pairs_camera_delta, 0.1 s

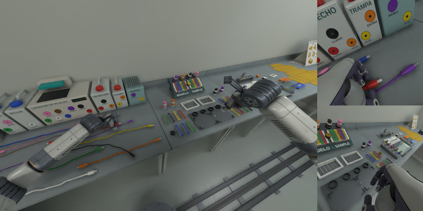R 340 12 553, -22 57 79, 67 -51 54, 13, tips 18 27 107, 18 67 107, 6 44 74, -10 40 66, -22 39 60. L -284 133 713, 27 63 73, 35 64 -68, 13, tips 17 -27 106, 17 -66 108, 6 -44 74, -10 -40 66, -22 -39 60. Base. Head 0 43. Camera 581, 0 -73 -68

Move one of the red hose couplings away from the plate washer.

R: position x=+0 y=+0 z=+0 thumb thumb_x=+0 thumb_y=+0 thumb_z=+0 index index_x=+0 index_y=+0 index_z=+0 middle middle_x=+0 middle_y=+0 middle_z=+0 ring ring_x=+0 ring_y=+1 ring_z=+0 little little_x=+0 little_y=+0 little_z=+0 | L: position x=+0 y=+4 z=+3 rotation rx=-0.1 ry=-0.1 rz=+0.0 grip=+1 thumb thumb_x=+0 thumb_y=-1 thumb_z=+0 index index_x=+0 index_y=+0 index_z=+0 middle middle_x=+0 middle_y=+0 middle_z=+0 ring ring_x=+0 ring_y=+0 ring_z=+0 little little_x=+0 little_y=+0 little_z=+0 | base forward=+0 left=+0 turn_left=+0.0
